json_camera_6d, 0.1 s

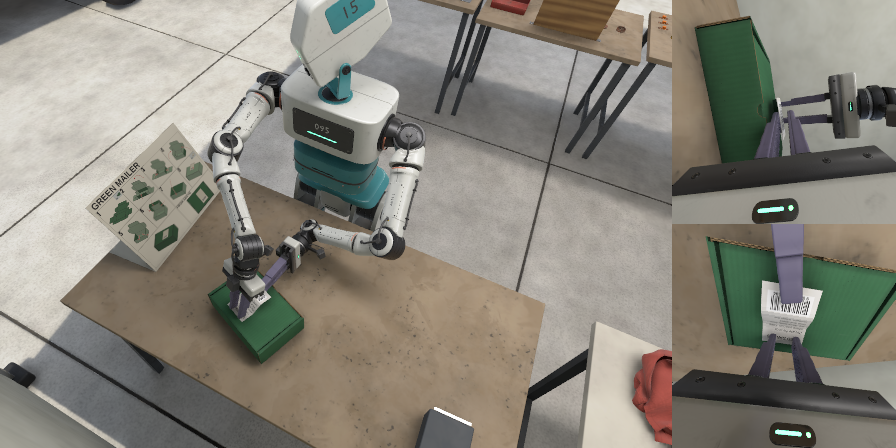R -288 250 1205, -26 73 63, 69 60 -41, 30. L -223 193 1241, -54 66 -52, 5 -60 -80, 14. Base. Camera 1220, 4 -60 -80
{"right": {"position": [-0.288, 0.250, 1.205], "rotation": [0.677, -0.323, 0.661, 0.688, 0.597, -0.413], "gripper": 0.030}, "left": {"position": [-0.223, 0.193, 1.241], "rotation": [0.839, 0.457, -0.296, 0.045, -0.600, -0.799], "gripper": 0.014}, "base": [0.000, 0.000, 0.000]}

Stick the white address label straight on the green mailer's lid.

{"right": {"position": [-0.288, 0.252, 1.208], "rotation": [0.678, -0.324, 0.660, 0.688, 0.597, -0.413], "gripper": 0.030}, "left": {"position": [-0.219, 0.189, 1.241], "rotation": [0.839, 0.456, -0.297, 0.042, -0.599, -0.800], "gripper": 0.016}, "base": [0.000, 0.000, 0.000]}
